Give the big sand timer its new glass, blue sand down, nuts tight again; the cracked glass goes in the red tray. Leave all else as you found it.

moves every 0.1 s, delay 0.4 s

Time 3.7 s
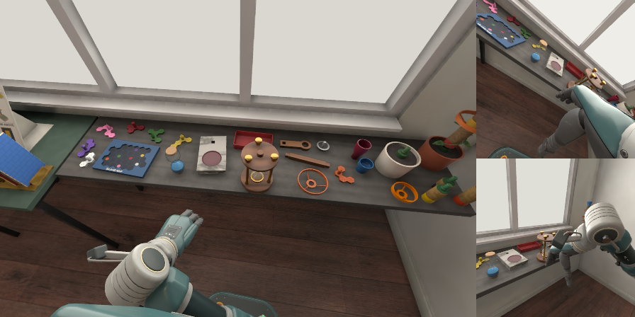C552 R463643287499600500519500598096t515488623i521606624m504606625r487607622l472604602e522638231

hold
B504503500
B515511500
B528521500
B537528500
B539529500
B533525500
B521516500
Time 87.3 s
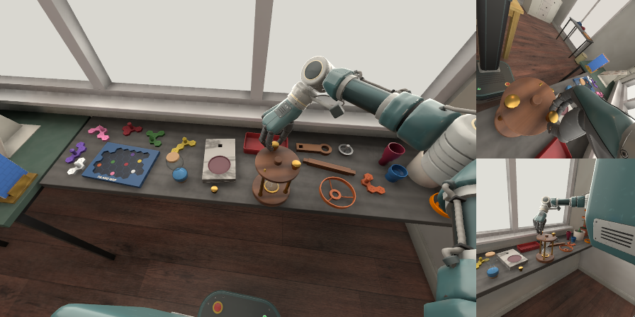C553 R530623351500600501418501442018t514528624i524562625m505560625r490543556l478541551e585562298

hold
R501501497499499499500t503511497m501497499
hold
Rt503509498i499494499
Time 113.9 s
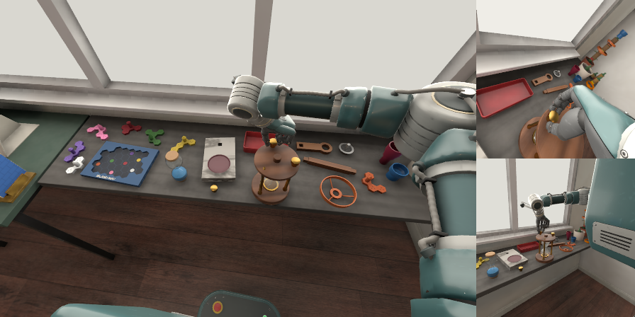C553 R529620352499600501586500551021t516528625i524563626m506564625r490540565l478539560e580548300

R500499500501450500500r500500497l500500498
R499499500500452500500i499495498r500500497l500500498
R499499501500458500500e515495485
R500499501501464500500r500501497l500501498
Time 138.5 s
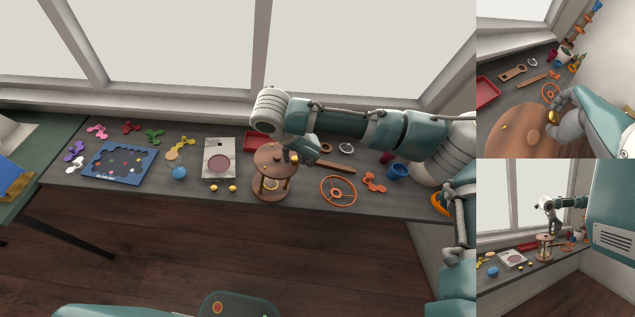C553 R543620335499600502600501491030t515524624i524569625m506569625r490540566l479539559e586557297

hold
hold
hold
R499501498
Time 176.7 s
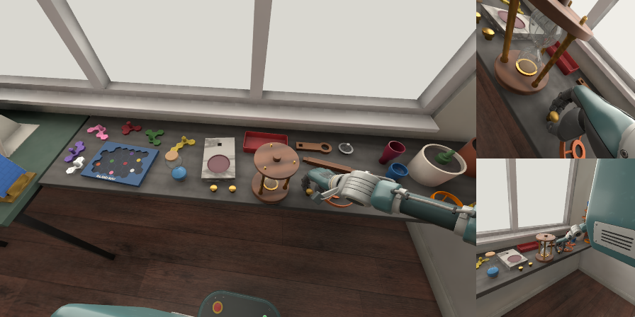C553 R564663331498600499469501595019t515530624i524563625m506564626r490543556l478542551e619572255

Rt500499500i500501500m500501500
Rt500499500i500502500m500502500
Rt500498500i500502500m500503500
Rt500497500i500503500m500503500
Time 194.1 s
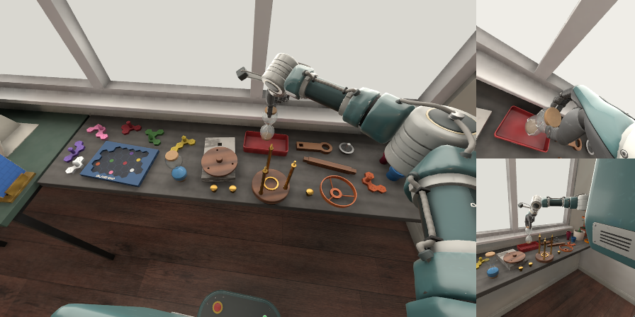C553 R531622390500600500527500596035t515521624i524571625m506572625r490543556l478542551e578564301

R499510498
hold
hold
R499499499
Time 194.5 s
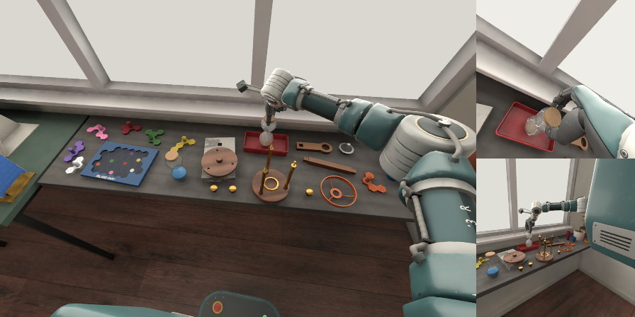C553 R531632389499600500527500596035t515521624i524571625m506572625r490543556l478542551e577568301

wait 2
R499501499
R499503499
R499504499
R499503499
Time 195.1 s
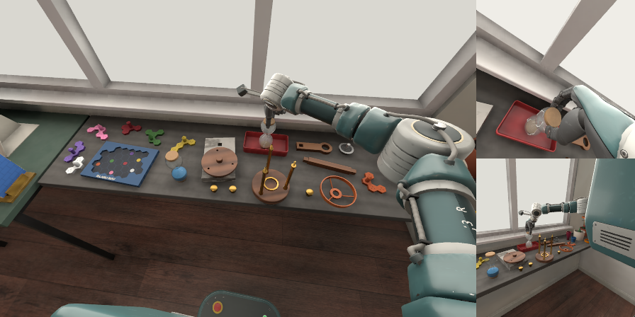C553 R531633389499600500527500596035t515521624i524571625m506572625r490543556l478542551e577568301

R499499499
hold
hold
hold
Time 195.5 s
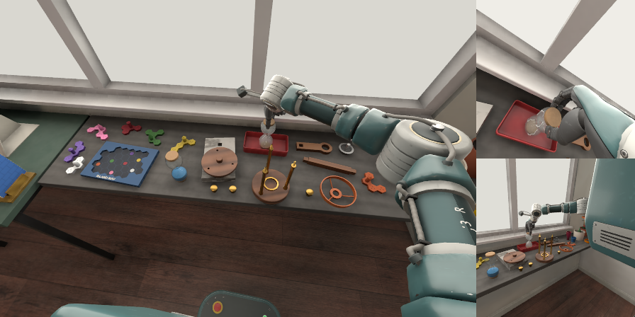C553 R531634389499600500527500596035t515521624i524571625m506572625r490543556l478542551e577569301

hold
hold
Rt500506499i500497499m500496499
Rt500501500i500499500m500499500
Rt500499500i500501500m500501500
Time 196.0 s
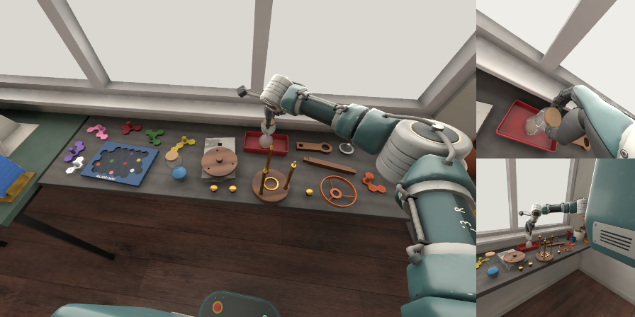C553 R531634389499600500527500596036t515521624i524571625m506572625r490543556l478542551e577569301

Rt500499500i500502500m500502500
Rt500498500i500503500m500503500
Rt500498500i500503500m500503500
Rt500494500i500507500m500506500r500499502l500499501
Ri499506500r500498506l500498505
Rr500499504l500499504
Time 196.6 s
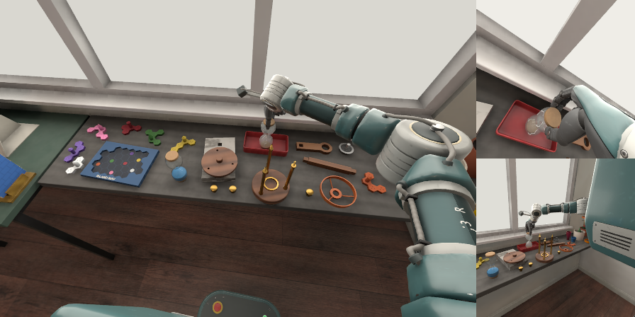C553 R531634389499600500527500596040t515519624i524573625m506574625r490543556l478542551e577569301

Rr500497504l501499506
R499495499m500501500r500498504
R499486499l501499504
R495480496l500500502
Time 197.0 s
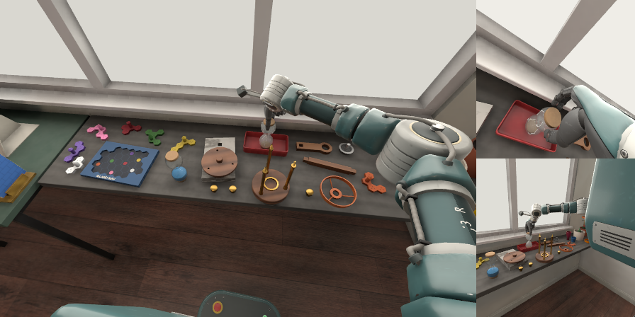C553 R531634389499600500527500596051t515513624i524580625m506580625r490541561l478540554e577569301

R485481492r500501501l500500501
R473486487500499500500r500501501
R460492481
R453497478500498500500r500500501e483498507
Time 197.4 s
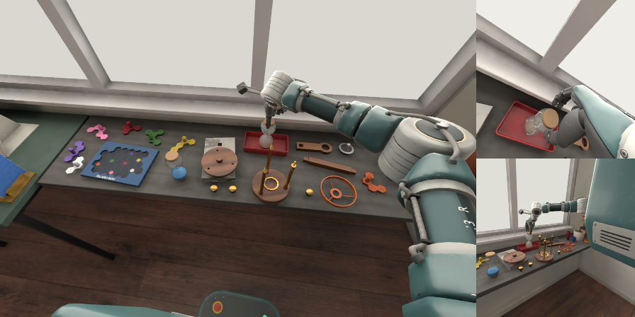C553 R531629388499600500527500596053t515513624i523580625m506580625r490539565l479539559e577567301

R450500476e479499508
R451500476500498499500e476501508
R450500476499497499500e472503508
R450500476499497500500e472502507
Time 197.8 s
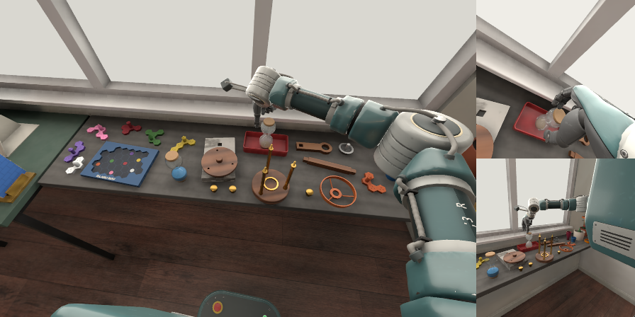C553 R515625382499600500526500597053t515513624i523580625m506581625r490540566l479539559e573565303

R450500476500497500500e471502506
R451500476500497500500e467503506
R450501476500497500500
R451501477500497500500e464515501
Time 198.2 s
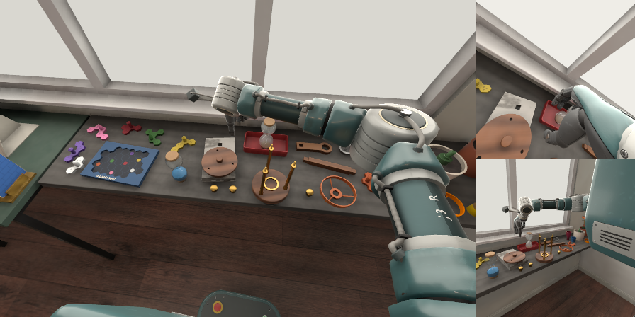C553 R494625372499600500522500598053t515513624i523580625m506581625r490540566l479539559e562566307

R451500477500497500500
R452500477
R453499477500499500500
R459500479500499500500
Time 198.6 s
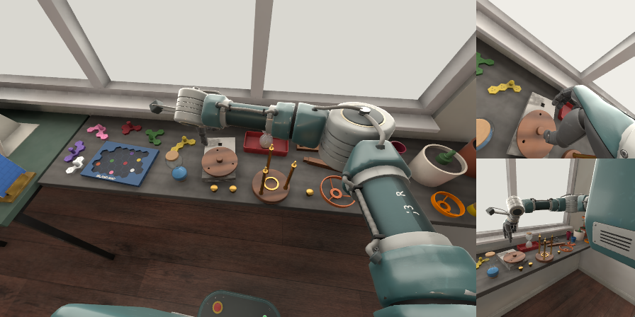C553 R473625362499600500518500598053t515513624i523580625m506581625r490540566l479539559e547569309

R470500485500499500500
R482500491500499500500
R493499495
hold
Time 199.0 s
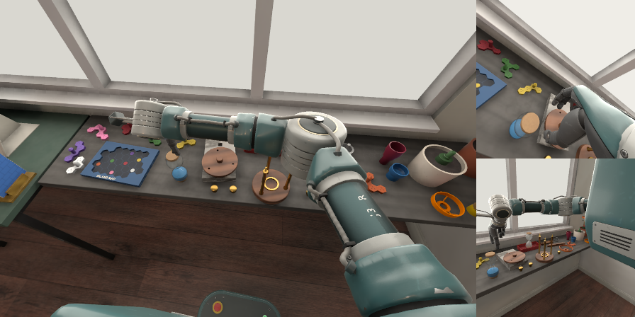C553 R453625353499600500516500599053t515513624i523580625m506581625r490540566l479539559e531572308

hold
hold
hold
hold
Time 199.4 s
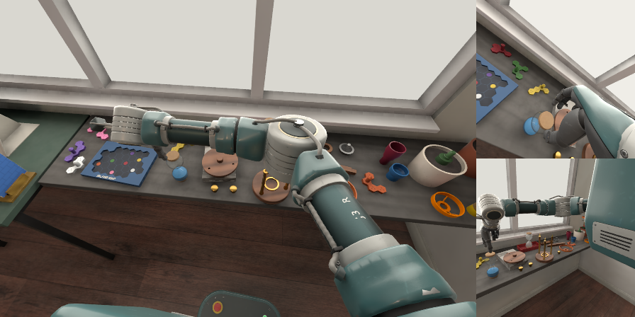C553 R448625351499600500515500599053t515513624i523580625m506581625r490540566l479539559e526572307

R501500500
hold
R501500499
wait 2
R501506499t500502500i500499500m500498500
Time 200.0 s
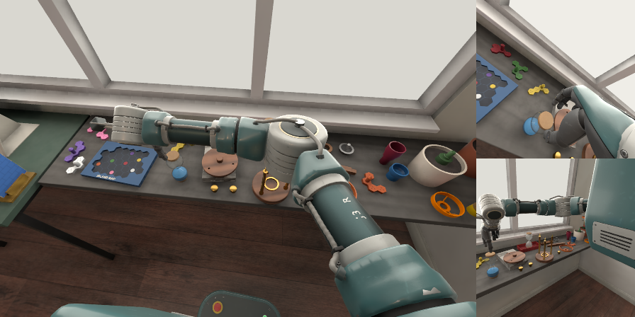C553 R448625351499600500515500599053t515513624i523580625m506581625r490540566l479539559e527572307

R501513500t501505500i500498500r500500499
R501516500t500502500i500499500r499500500
R501515499r500500501e499516496
R500513499t500499500r500500501e499515496
R500511499e499510497
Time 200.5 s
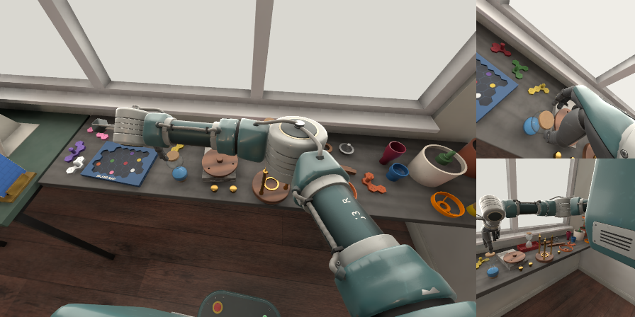C553 R449628351499600500515500599050t515515624i523579625m506579625r490540566l479539559e527573307

R500506499
hold
hold
Rt500503500i500497500m500497500
